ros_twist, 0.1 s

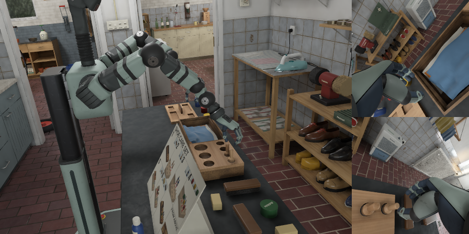R 609 -349 160, 1 -3 -100, 76 -64 3, 33, tips 12 17 104, 18 62 106, 3 62 105, -11 62 102. L 555 130 182, -21 1 -98, -98 4 21, 36, tips 13 -15 105, 18 -63 105, 4 -64 105, -11 -64 102. Base. Camera 227 -1350 728, 14 91 -39, 98 -19 -8

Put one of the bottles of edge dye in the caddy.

right_twist: {linear: {x: -0.015, y: 0.036, z: 0.016}, angular: {x: 0.00, y: 0.00, z: 0.00}}
right_gripper: {position: 0.036}
right_thumb: {thumb_x: 0.000, thumb_y: -0.020, thumb_z: -0.005}
right_index: {index_x: 0.000, index_y: 0.024, index_z: 0.000}
right_middle: {middle_x: 0.000, middle_y: 0.028, middle_z: -0.005}
right_ring: {ring_x: 0.000, ring_y: 0.025, ring_z: 0.000}
left_twist: {linear: {x: 0.000, y: 0.000, z: 0.000}, angular: {x: 0.00, y: 0.00, z: 0.00}}
left_gripper: {position: 0.036}
left_thumb: {thumb_x: 0.000, thumb_y: 0.000, thumb_z: 0.000}
left_index: {index_x: 0.000, index_y: 0.000, index_z: 0.000}
left_middle: {middle_x: 0.000, middle_y: 0.000, middle_z: 0.000}
left_ring: {ring_x: 0.000, ring_y: 0.000, ring_z: 0.000}
cmd_vel: {linear: {x: 0.000, y: 0.000}, angular: {z: 0.00}}
